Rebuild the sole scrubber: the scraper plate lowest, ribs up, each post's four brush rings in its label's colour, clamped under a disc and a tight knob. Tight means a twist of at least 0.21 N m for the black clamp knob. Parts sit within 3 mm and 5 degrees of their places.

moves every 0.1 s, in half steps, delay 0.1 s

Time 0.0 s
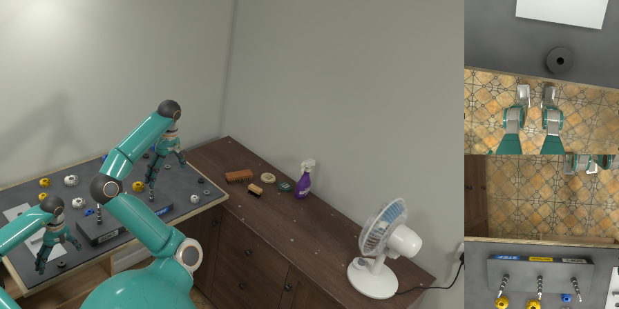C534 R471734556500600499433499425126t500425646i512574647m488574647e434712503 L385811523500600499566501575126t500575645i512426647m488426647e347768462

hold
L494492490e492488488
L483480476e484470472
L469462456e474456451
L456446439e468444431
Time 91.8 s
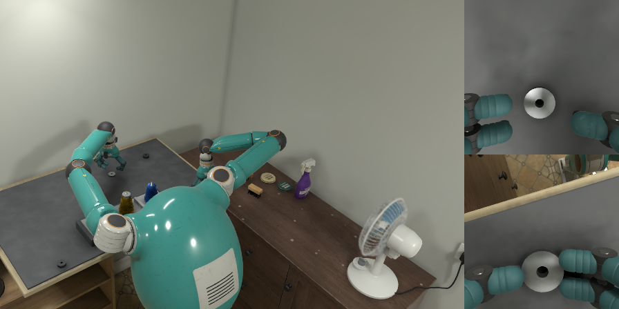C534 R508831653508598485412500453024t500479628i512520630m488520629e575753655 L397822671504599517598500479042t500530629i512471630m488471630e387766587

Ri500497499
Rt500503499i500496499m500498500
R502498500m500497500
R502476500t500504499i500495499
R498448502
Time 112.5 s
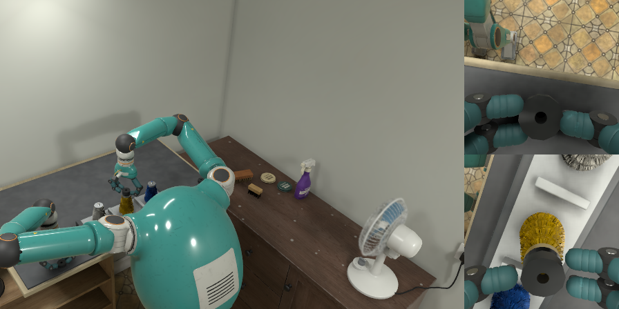C534 R428796601500600499401500514035t500474629i512525631m488526630e471751661 L383830532523595479433500425023t500521629i512479630m488483629e371751473

R500500500502394500500i500495500e492520500
R500500500502438500500t500503500i500495500m500495500
R500500498500480500500t500497500i500495500m500501500
Rt500499499i500499499m500498499
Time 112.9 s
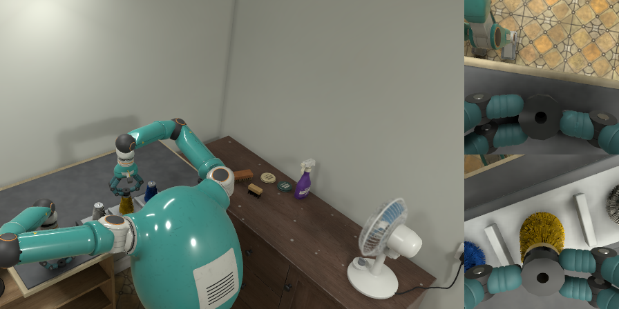C534 R428796601500600500410500456025t500478629i512520631m488519631e470754661 L383830532523595479433500425023t500521629i512479630m488483629e371751473

Rt500502498i500498498m500495498
R500500500500512498500t500506497i500495497m500493497
R500500500500554500500t500506497m500493497
R502500500500596500500t500507498i500494498m500492497
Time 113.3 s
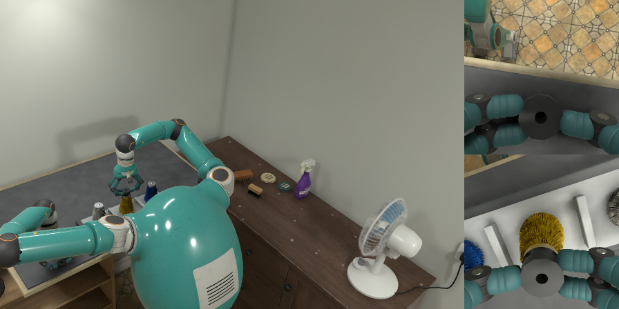C534 R428796601500600500410500457024t500478628i512519630m488519630e470754661 L383830532523595479433500425023t500521629i512479630m488483629e371751473

R502500500500614500500t500504499i500496499m500494498e513468499
R500500500500616500500t500504499
R502500500500616500500t500505498i500495498m500493497
R502500500500616500500t500506498
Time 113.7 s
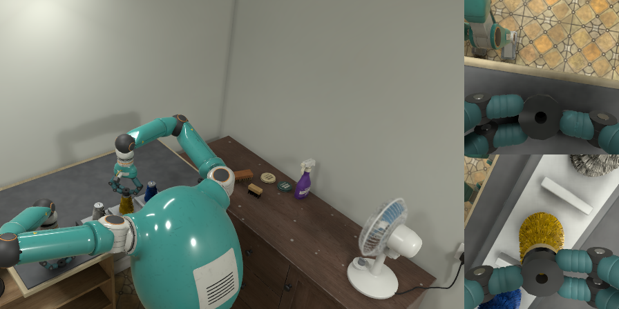C534 R428796601500600500410500545022t500479629i512518630m488518630e472747660 L383830532523595479433500425023t500521629i512479630m488483629e371751473

R500500500500616500500i500494497m500492497e513464495
R500500500500616500500
R500500500502616500500t500506497i500494498
R500500500502616500500
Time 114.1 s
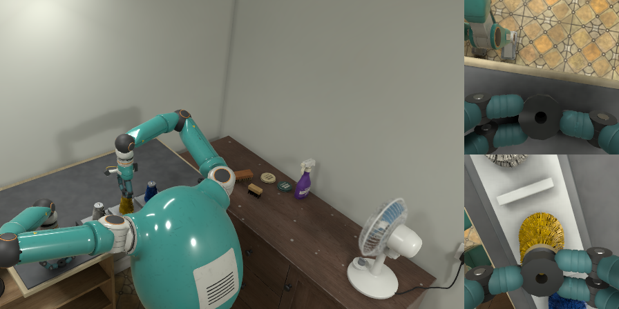C534 R428796601501600500467501594022t500479629i512518630m488517630e474742659 L383830532523595479433500425023t500521629i512479630m488483629e371751473

R500500500500616502500e517464489
R500500500500616502500 Le500504500
R500500500500616500500
R500500500500616500500e513466487
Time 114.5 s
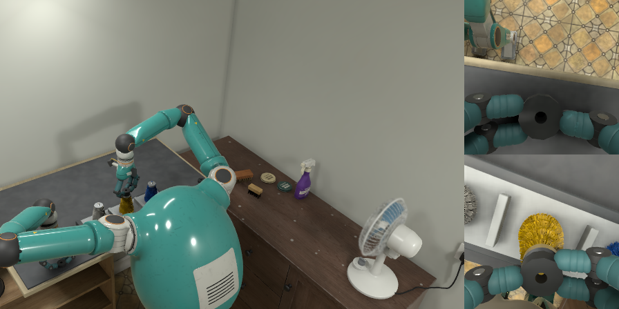C534 R428796601500600500552500586022t500479628i512517630m488517631e477735657 L383830532523595479433500425023t500521629i512479630m488483630e371751473

R500500500502616500500
R500500500502616500500
R500500502500616500500e513464480
R500500502500616500500
